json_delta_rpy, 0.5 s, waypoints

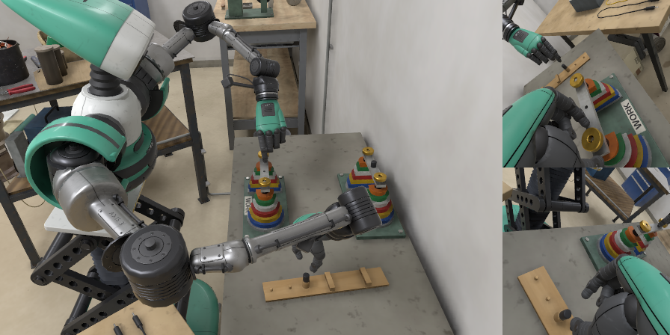R 502 -271 904, 0 0 -100, -59 81 0, 15, tips 15 26 124, 15 68 125, 6 43 74, -10 40 66, -21 39 59. L 423 60 963, -1 0 -100, -8 100 0, 25, tips 15 -19 124, 15 -75 125, 6 -43 74, -10 -40 64, -21 -39 59. Base. Camera 423 -850 1531, -3 83 -56, 100 1 -5

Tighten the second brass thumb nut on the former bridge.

{"right": {"position": {"x": -0.4, "y": -0.1, "z": 0.0}, "thumb": {"thumb_x": -0.2, "thumb_y": -0.4, "thumb_z": 0.5}, "index": {"index_x": -0.2, "index_y": 0.3, "index_z": 0.0}, "middle": {"middle_x": -0.1, "middle_y": 0.1, "middle_z": -0.1}, "ring": {"ring_x": -0.1, "ring_y": 0.0, "ring_z": -0.5}, "little": {"little_x": 0.4, "little_y": 0.1, "little_z": 0.0}}, "left": {"position": {"x": -0.5, "y": -0.8, "z": -0.1}, "rotation": {"roll": 0.3, "pitch": -0.3, "yaw": 45.4}, "thumb": {"thumb_x": 0.2, "thumb_y": 0.7, "thumb_z": 0.0}, "index": {"index_x": -0.1, "index_y": 0.4, "index_z": 0.0}, "middle": {"middle_x": 0.0, "middle_y": -0.2, "middle_z": 0.5}, "ring": {"ring_x": 0.0, "ring_y": 0.0, "ring_z": 0.6}, "little": {"little_x": 0.3, "little_y": -0.4, "little_z": 0.3}}, "base": {"forward": -0.1, "left": 0.1, "turn_left": 0.0}}
